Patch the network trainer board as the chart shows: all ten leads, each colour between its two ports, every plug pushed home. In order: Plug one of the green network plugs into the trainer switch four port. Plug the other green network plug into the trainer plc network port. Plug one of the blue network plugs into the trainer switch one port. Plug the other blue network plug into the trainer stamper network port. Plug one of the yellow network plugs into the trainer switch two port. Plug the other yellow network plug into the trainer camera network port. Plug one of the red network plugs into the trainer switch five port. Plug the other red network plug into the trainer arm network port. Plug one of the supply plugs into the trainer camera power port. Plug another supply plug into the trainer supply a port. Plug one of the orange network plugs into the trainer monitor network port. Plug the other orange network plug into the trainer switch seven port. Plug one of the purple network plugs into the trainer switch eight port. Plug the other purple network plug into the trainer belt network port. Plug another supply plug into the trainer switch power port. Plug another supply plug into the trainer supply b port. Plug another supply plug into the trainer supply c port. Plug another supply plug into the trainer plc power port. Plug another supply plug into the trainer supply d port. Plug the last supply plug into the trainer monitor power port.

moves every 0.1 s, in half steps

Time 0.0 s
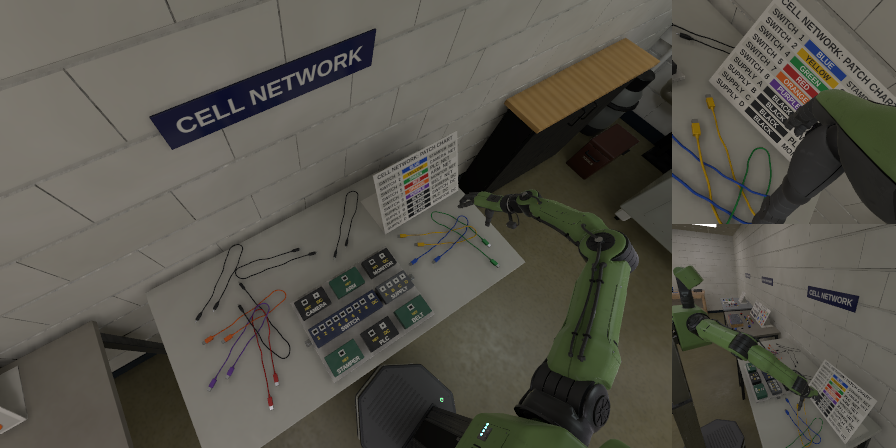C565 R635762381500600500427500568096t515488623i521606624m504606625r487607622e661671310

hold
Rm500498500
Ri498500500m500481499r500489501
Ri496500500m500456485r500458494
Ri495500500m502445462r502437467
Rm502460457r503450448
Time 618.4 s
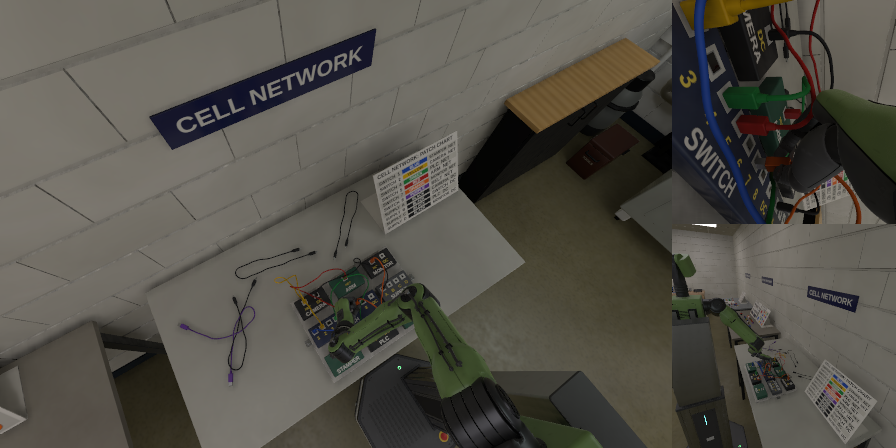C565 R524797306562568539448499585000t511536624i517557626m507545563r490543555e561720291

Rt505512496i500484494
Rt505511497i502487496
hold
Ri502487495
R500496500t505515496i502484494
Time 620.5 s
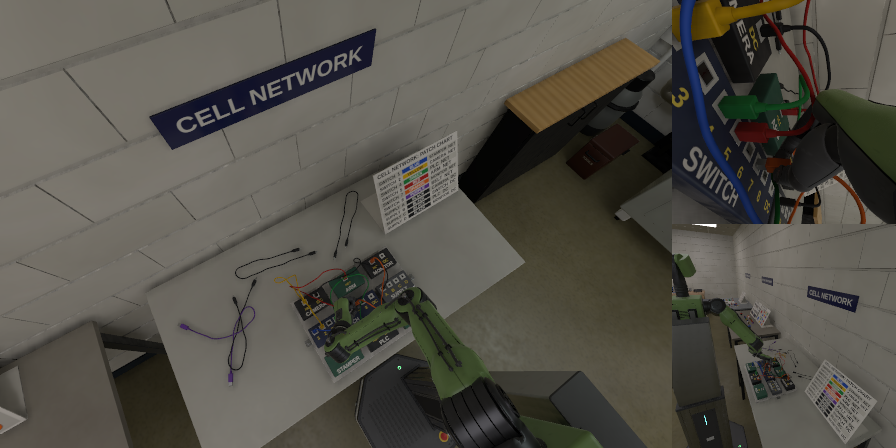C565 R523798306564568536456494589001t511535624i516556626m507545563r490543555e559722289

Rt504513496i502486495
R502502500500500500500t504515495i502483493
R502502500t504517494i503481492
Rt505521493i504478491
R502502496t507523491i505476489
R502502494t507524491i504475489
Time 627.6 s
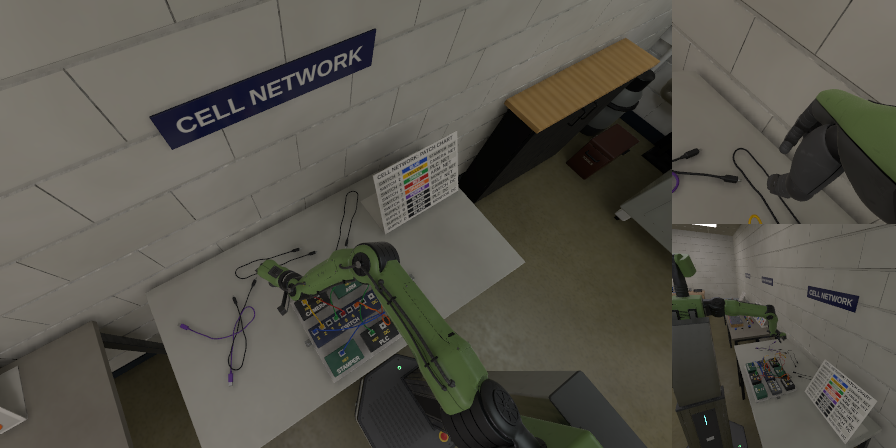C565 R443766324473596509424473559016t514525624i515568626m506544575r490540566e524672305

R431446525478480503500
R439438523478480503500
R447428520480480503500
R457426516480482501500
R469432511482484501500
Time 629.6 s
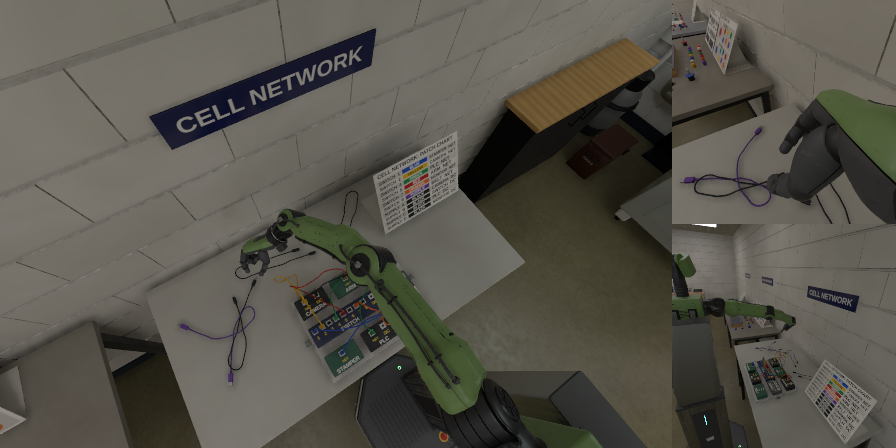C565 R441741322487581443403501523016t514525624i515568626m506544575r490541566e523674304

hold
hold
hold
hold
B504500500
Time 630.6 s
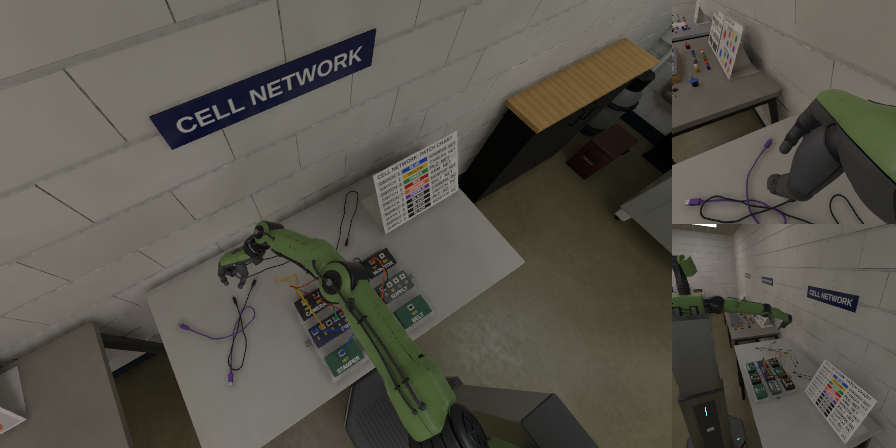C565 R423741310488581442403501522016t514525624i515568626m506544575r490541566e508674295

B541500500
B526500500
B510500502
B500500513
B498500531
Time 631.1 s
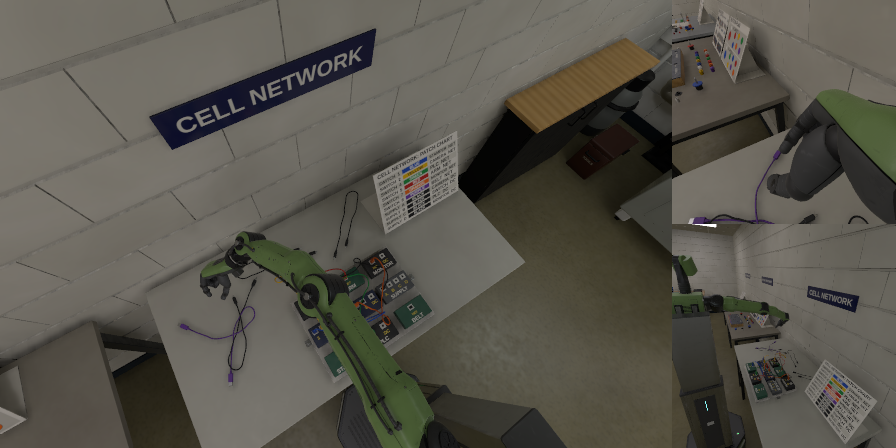C565 R413740302489581442402501520016t514525624i515568626m506544575r490541566e496674288

R498498496 B499500548
R491500489 B500500557
R491500489 B501500558
B500500550
R505498503 B500500535
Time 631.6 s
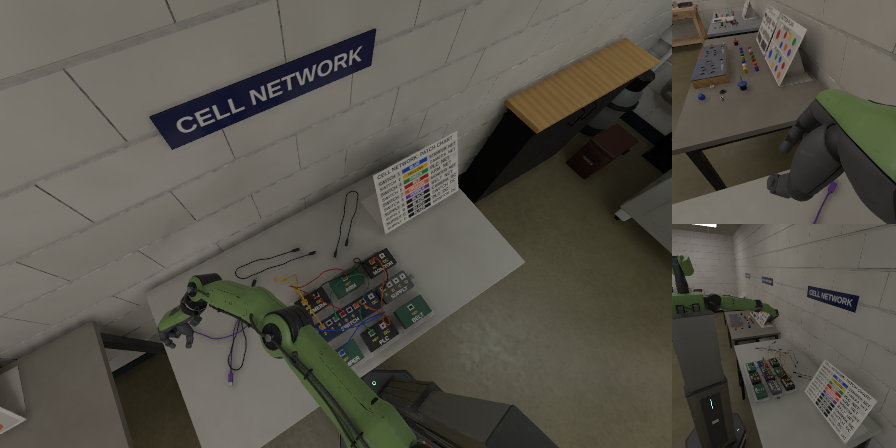C565 R393741266501581441400502500016t514525624i515568626m506544575r490541566e478673270

B500500515
R504498507
hold
hold
R501500498
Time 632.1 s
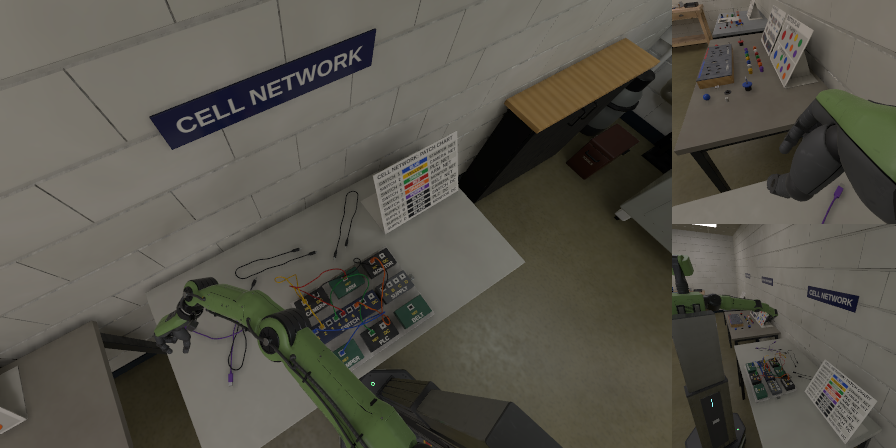C565 R393740265502581441400501499016t514525624i515568626m506544575r490541566e476674268

hold
hold
hold
hold
hold
hold
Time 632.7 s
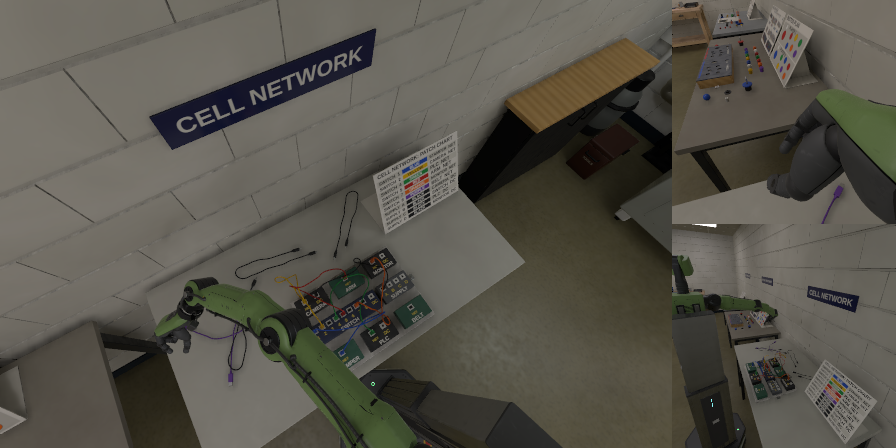C565 R393740265502581441400501499016t514525624i515568626m506544575r490541566e476674268

R501504498
R500514500e500514500
R500526500e500528500
R499536502e500538500
R500542500e500542500
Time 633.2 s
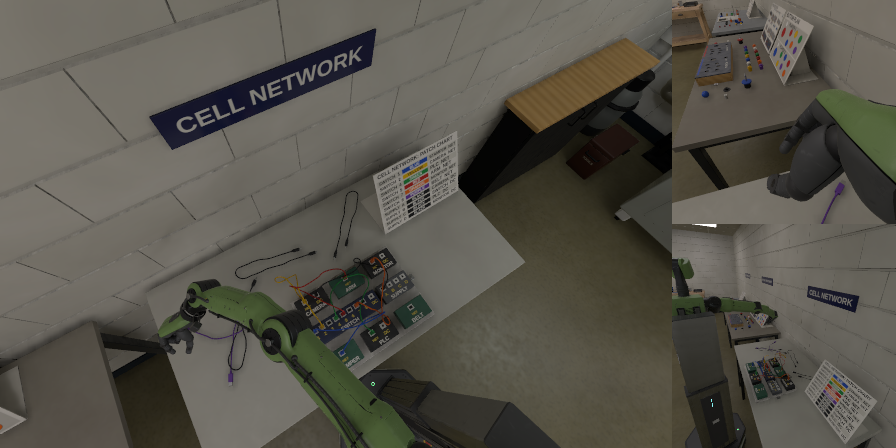C565 R393746265501581441400501499016t514525624i515568626m506544575r490541566e476679268

R500552500e502546501
R500552500e502548501
R500550500e502546501
R498544499e500544500
R498546499e500544500
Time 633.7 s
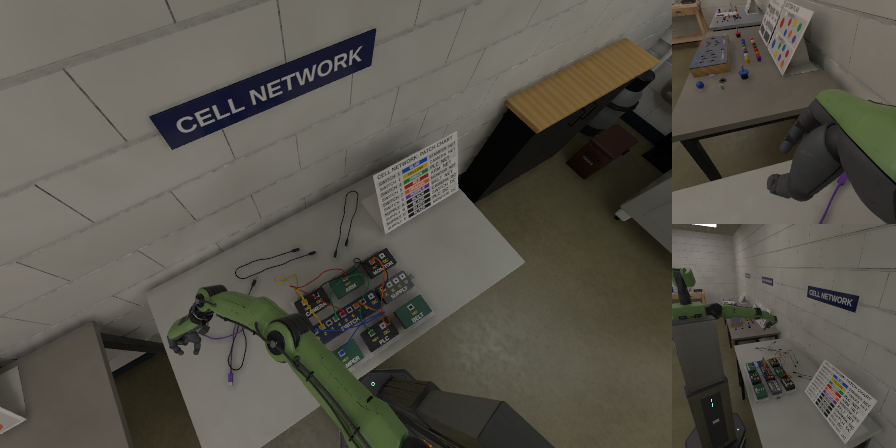C565 R393759265501581441400501500016t514525624i515568626m506544575r490541566e477692268

R498546501e500544500
R499544502e500544500
R499546502e500544500
R498546499e500544500
R498546499e500544500
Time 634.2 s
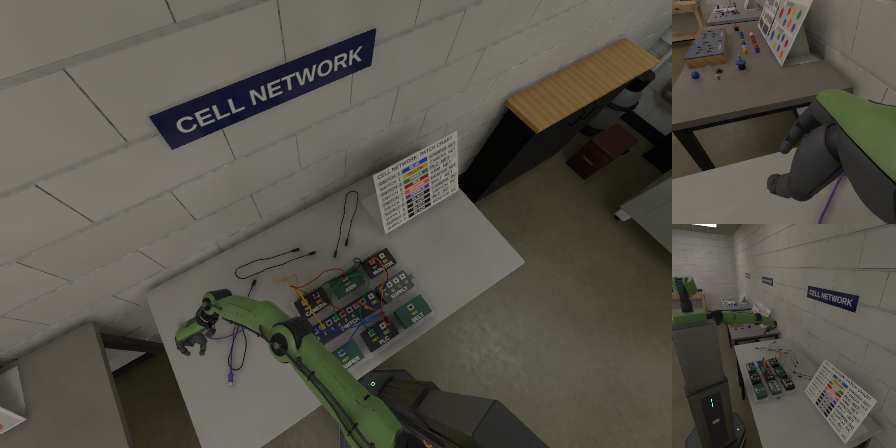C565 R393772265501581441400501500016t514525624i515568626m506544575r490541566e477704268

R498544499e500544500
R500544500e500544500
R499544502e500544500
R499544502e500544500
R498542499e500542500
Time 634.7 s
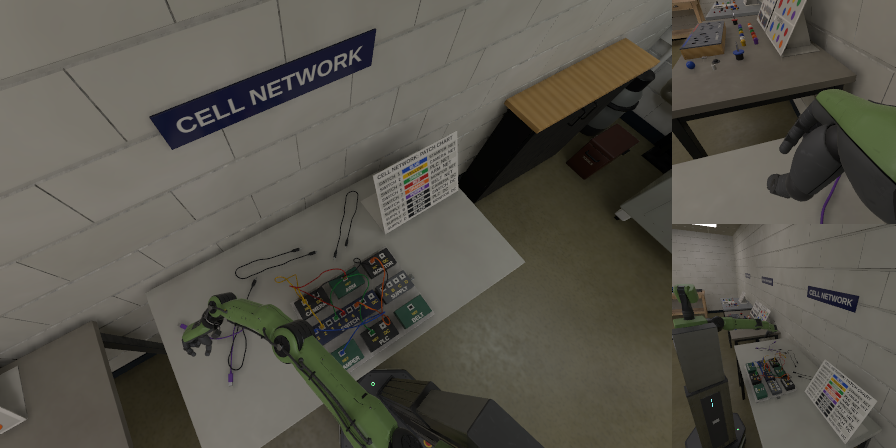C565 R393784265501581441400501500016t514525624i515568626m506544575r490541566e477717268

R498536499e498540499
R500526500e498532499
R500514500e498518499
hold
hold
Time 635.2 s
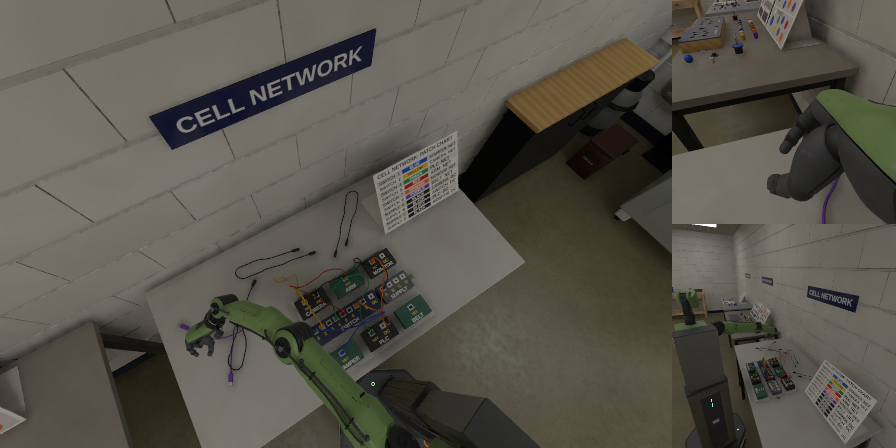C565 R393790265502581441400501499016t514525624i515568626m506544575r490541566e476724268

hold
hold
R523512494492496498500
R543524490484490497500
R554536487480490498500
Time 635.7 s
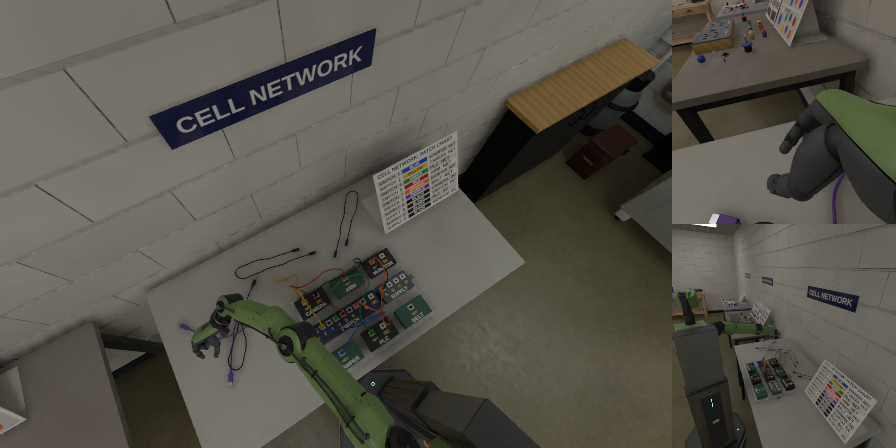C565 R399793264505576435400502494016t514525624i515568626m506544575r490541566e478726269

R556542485479490500500
R552540486481492501500
R545534488485494500500
R536528490490496499500
R528520491492496500500
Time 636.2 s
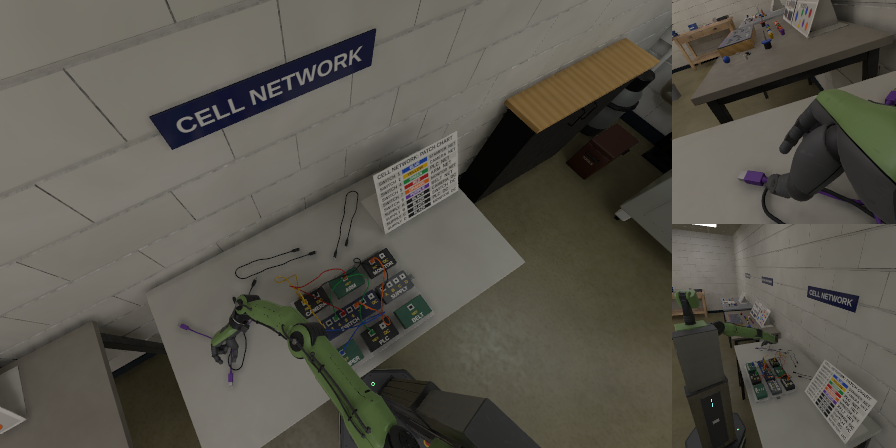C565 R411803260510566425401501488016t514525624i515568626m506544575r490541566e484736270

R514510494
R505504497498500499500
hold
hold
R500506487
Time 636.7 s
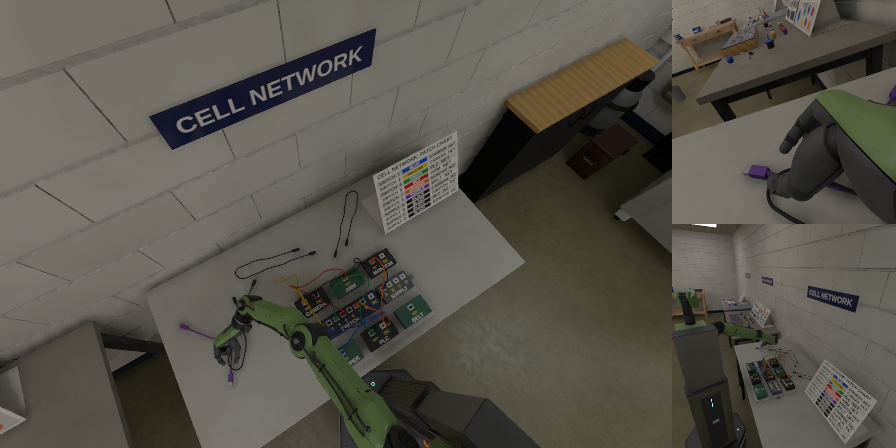C565 R412804259510564424401501488016t514525624i515568626m506544575r490541566e485738270

R497516474
R497520468
R497518468499500502500
R498518470
R501518475502502501500
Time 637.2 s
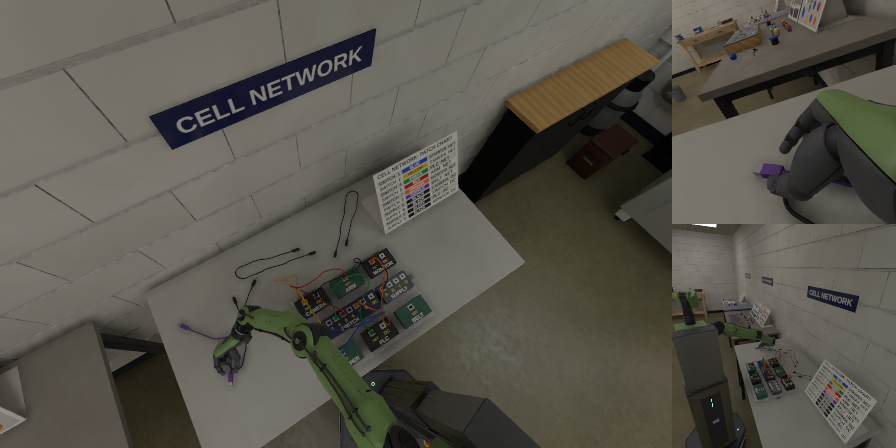C565 R411809251509564424401500488016t514525624i515568626m506544575r490541566e486739270

R501518484
R501518488502504501500
R500516492502504501500
R501512496
R501506498
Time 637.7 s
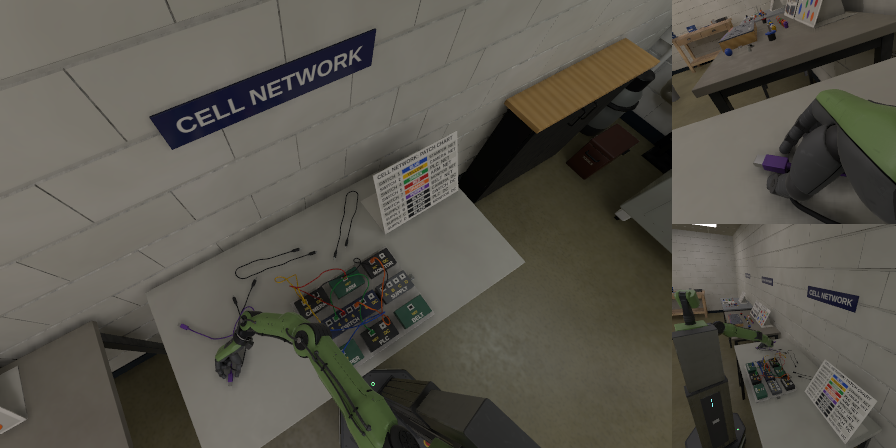C565 R411813249507566425400500490016t515525624i515568626m506544575r490540566e487741271

R501502498502500501500
hold
hold
Rt500505500i500494500
hold
Ri500493500
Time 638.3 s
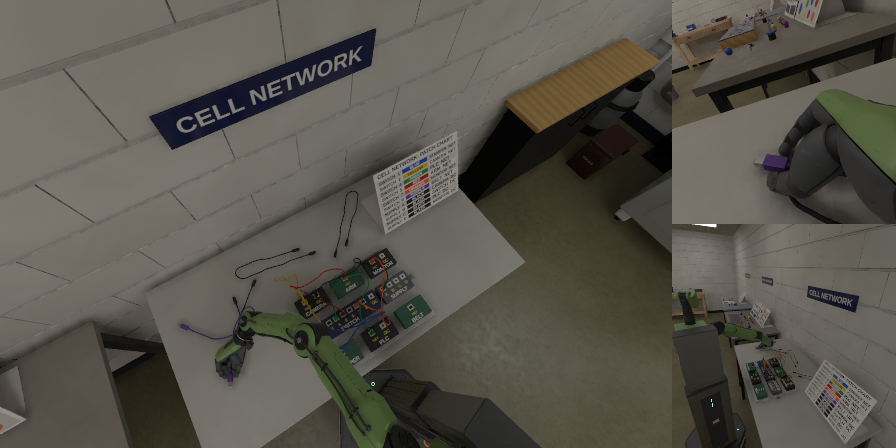C565 R411813248507566425400500490011t516528624i515565626m506544575r490540566e487741271

Rt499504500i500493500
Rt499504500i500493500
Ri501492499
Rt499500500i501496499
Rt500508498i502490497m500500499r500500499
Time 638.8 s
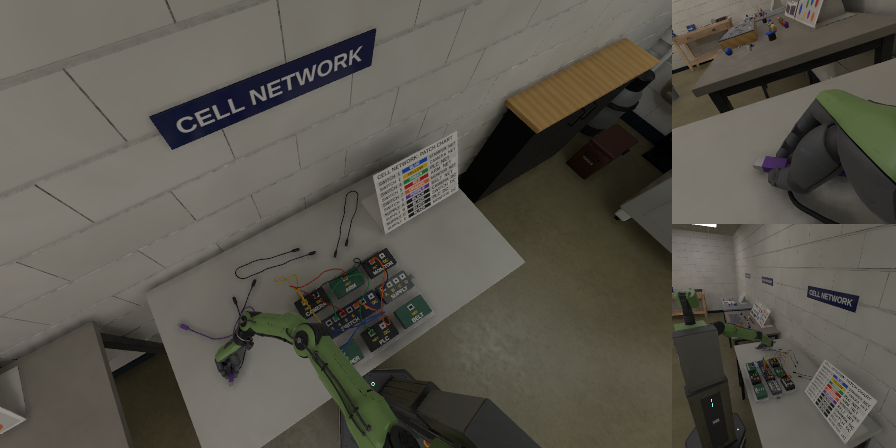C565 R411813248507566425400500490005t516531625i516558626m506544575r490540566e487741271

Rt501514496i503484494m500500497r500500497
Rt501519494i503480492
Rm500500497r500500497
Rt500516495i503483494m500500497r500500497
Rt501518494i504481493m500500497
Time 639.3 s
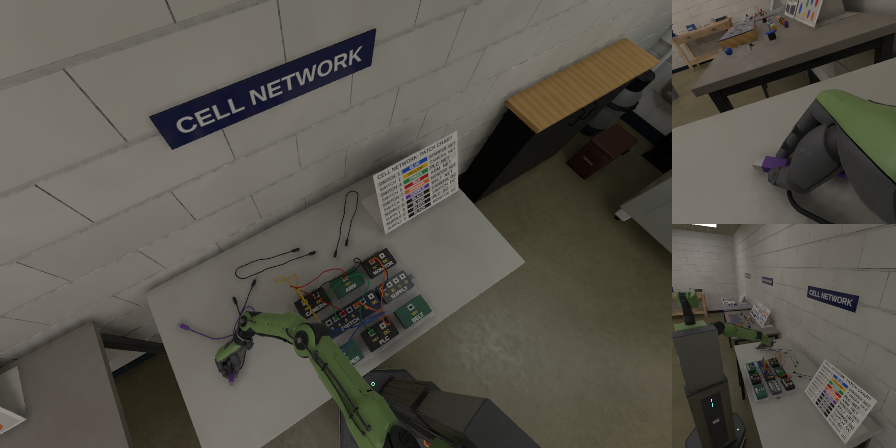C565 R411813248507566425400500490003t516532625i516556626m506544570r490541562e487741271

Rm500500497r500500497
Rt500516495i501483493m500500497
Rt501518494i497482492m500500497r500501497
Rt501519494i497481492m500500497
Rm500500497r500501498
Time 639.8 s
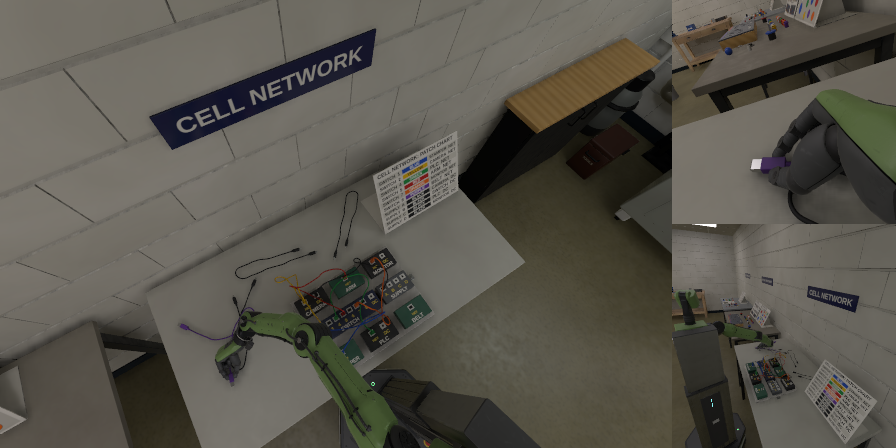C565 R411813248508566425400500490003t516532624i519556626m506544566r490541558e487741271

Rm500500497r500501498
hold
Rt500513496i502486495m500501499
Rt500504499i501496499m500500501r500500501
Rt500499500i500501500
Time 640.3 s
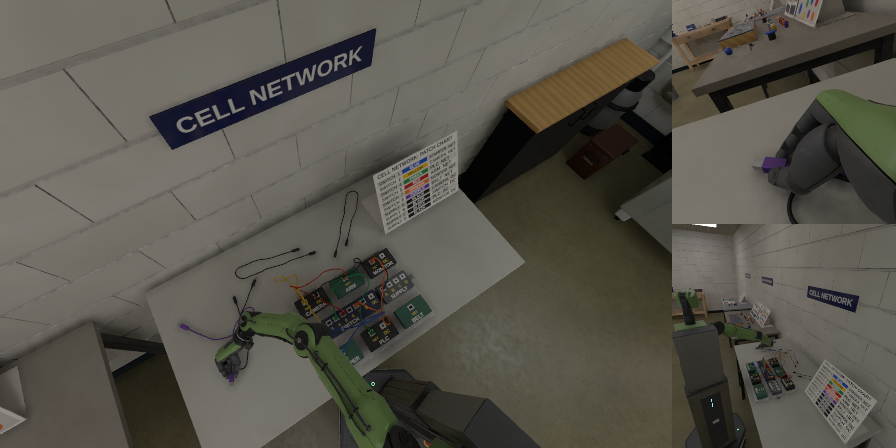C565 R411813248507566425400500490005t516531625i516557626m507545564r490542556e487741271

Rt500498500i500502500
Rt500497500i499503500
Rt500496500i499505500m500500501r500499501
Rt499495500i499509499m500498503r500498504
Ri499509499m500498505r500499505
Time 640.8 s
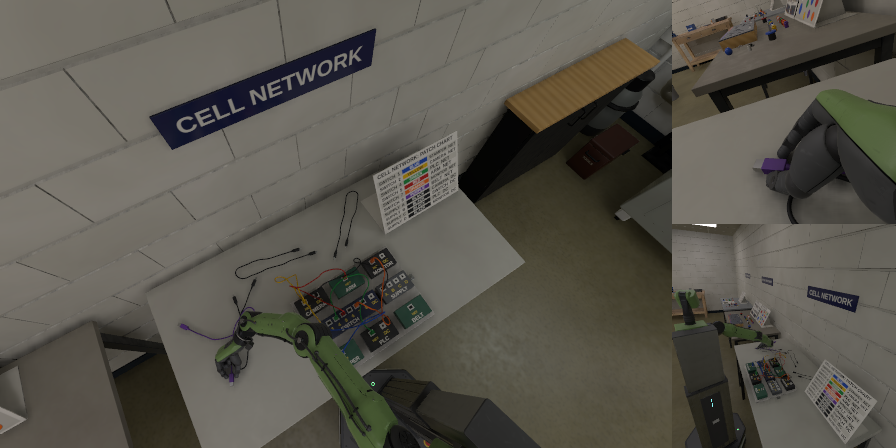C565 R411813248507566425400500490012t516526625i515563625m507543566r490541559e487741271

Ri499508499m500500507r500499506
Rt498498499r500500505
Rt499505499i500498500m500501505
Rt500512498i502490499m500500501r500501500
Rt501518496i503483496m500500497r500500497
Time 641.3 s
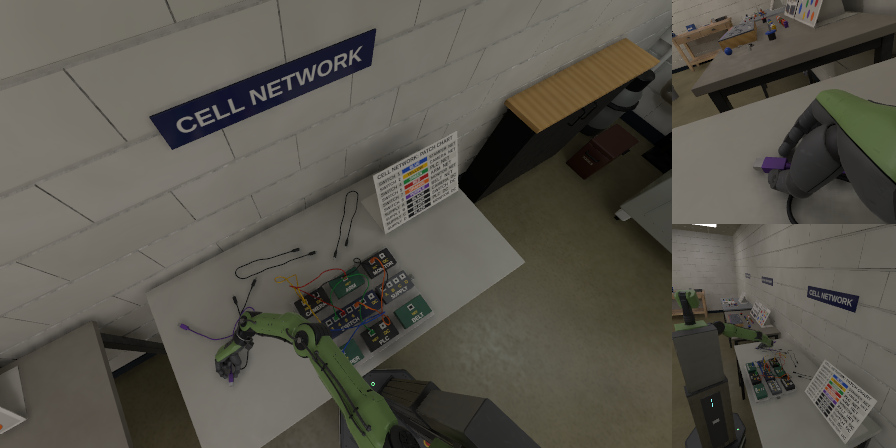C565 R411813249507566425400500490005t516533623i516561624m507543573r490541564e487741271

R500500500t501513497i502488497r500500497
Rt500507498i500493498m500500497r500500497
Rt499502500i499499500m500500497r500500497
Rm500500497
Rt500504499i501495499m500500497r500501497
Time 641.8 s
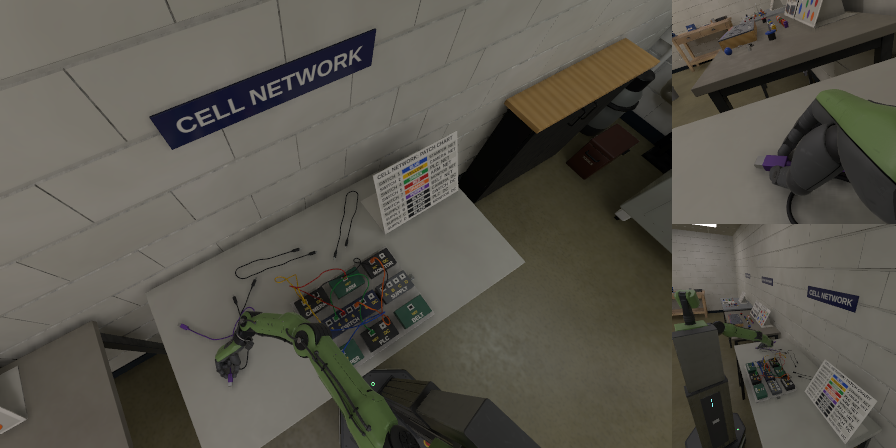C565 R411813249507566425400500490003t516534623i516561625m507544567r490541559e487741271

Rm500500497
Rt500505499r500501498
Rm500501498r500501498
R500498500t500507498i500493498r500501499
R500488500498498499500t500511497i501489497
R498474499497494497500t501511496i502489496m500500499r500500499
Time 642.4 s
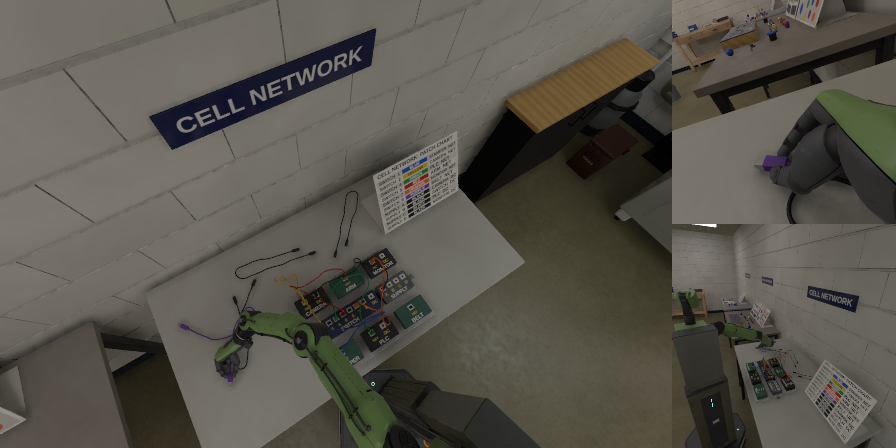C565 R411811249509565425401501489003t515535624i516560625m507545564r490543557e487740271

R498462499495490496500t501512496i502488496
R498452499493490496500
R491442502489490495500
R487432502487492494500
R484422506485494496500
